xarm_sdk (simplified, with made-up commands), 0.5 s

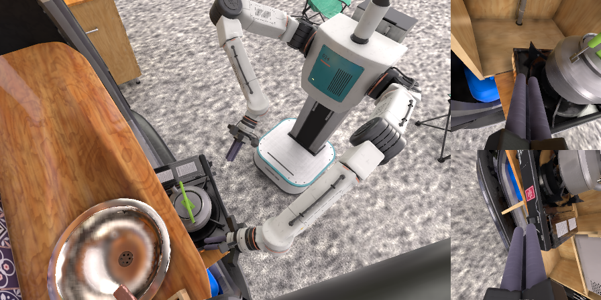R 665 -58 108, 75 18 -64, 56 35 75, 8. L 951 145 145, 62 -53 -59, -34 -85 40, 8. Camera 991 238 954, -35 -35 -87, -74 67 3
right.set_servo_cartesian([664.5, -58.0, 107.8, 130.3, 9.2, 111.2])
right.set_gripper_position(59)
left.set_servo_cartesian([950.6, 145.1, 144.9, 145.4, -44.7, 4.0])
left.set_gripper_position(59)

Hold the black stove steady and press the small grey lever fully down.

right.set_servo_cartesian([689.2, -57.0, 102.3, 130.3, 9.2, 111.2])
right.set_gripper_position(0)
left.set_servo_cartesian([958.6, 139.9, 124.9, 145.4, -44.7, 4.0])
left.set_gripper_position(0)
